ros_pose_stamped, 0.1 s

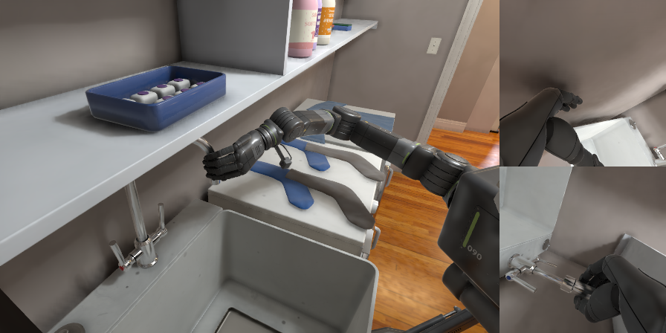R 668 -295 1101, 92 -23 -33, 24 97 0, 5, tips 15 38 122, 21 62 125, 3 55 124, -12 57 121, -28 68 109. L 513 318 1020, 58 -77 -27, -76 -63 18, 96, tips 15 12 123, 21 -106 124, 4 -106 125, -13 -107 122, -28 -104 102. Camera 702 287 1465, -18 -83 -52, -98 20 3
right_pose: {position: {x: 0.6682, y: -0.2946, z: 1.1006}, orientation: {x: 0.097, y: 0.808, z: -0.070, w: 0.577}}
right_gripper: {position: 0.0055}
right_thumb: {thumb_x: 0.0152, thumb_y: 0.0379, thumb_z: 0.1224}
right_index: {index_x: 0.0213, index_y: 0.0619, index_z: 0.1247}
right_middle: {middle_x: 0.0034, middle_y: 0.0548, middle_z: 0.1244}
right_ring: {ring_x: -0.0122, ring_y: 0.0566, ring_z: 0.1211}
right_little: {little_x: -0.0277, little_y: 0.0683, little_z: 0.1094}
left_pose: {position: {x: 0.5130, y: 0.3177, z: 1.0198}, orientation: {x: 0.741, y: -0.291, z: 0.514, w: 0.320}}
left_gripper: {position: 0.0960}
left_thumb: {thumb_x: 0.0150, thumb_y: 0.0119, thumb_z: 0.1231}
left_index: {index_x: 0.0211, index_y: -0.1056, index_z: 0.1242}
left_middle: {middle_x: 0.0040, middle_y: -0.1062, middle_z: 0.1253}
left_ring: {ring_x: -0.0126, ring_y: -0.1069, ring_z: 0.1215}
left_little: {little_x: -0.0282, little_y: -0.1044, little_z: 0.1022}

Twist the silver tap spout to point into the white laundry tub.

right_pose: {position: {x: 0.6622, y: -0.2613, z: 1.1009}, orientation: {x: 0.093, y: 0.814, z: -0.065, w: 0.569}}
right_gripper: {position: 0.0000}
right_thumb: {thumb_x: 0.0171, thumb_y: 0.0555, thumb_z: 0.1152}
right_index: {index_x: 0.0203, index_y: 0.0469, index_z: 0.1198}
right_middle: {middle_x: 0.0040, middle_y: 0.0506, middle_z: 0.1219}
right_ring: {ring_x: -0.0122, ring_y: 0.0545, ring_z: 0.1202}
right_little: {little_x: -0.0277, little_y: 0.0654, little_z: 0.1084}
left_pose: {position: {x: 0.5126, y: 0.3178, z: 1.0205}, orientation: {x: 0.741, y: -0.291, z: 0.514, w: 0.319}}
